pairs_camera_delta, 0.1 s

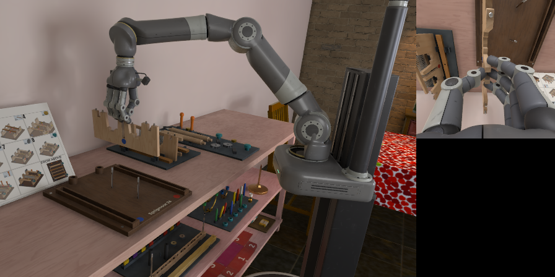R -297 -81 1174, -9 95 31, -51 22 -83, 1, tips 0 -10 175, 30 11 177, 0 14 178, -30 7 176. Base. Camera 543, 9 -95 -30

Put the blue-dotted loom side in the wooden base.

position x=-5 y=+13 z=-52 rotation rx=-0.1 ry=-0.3 rz=-0.1 grip=-1 thumb thumb_x=+0 thumb_y=+25 thumb_z=-14 index index_x=+0 index_y=-14 index_z=-6 middle middle_x=+0 middle_y=-18 middle_z=-8 ring ring_x=+0 ring_y=-7 ring_z=-3
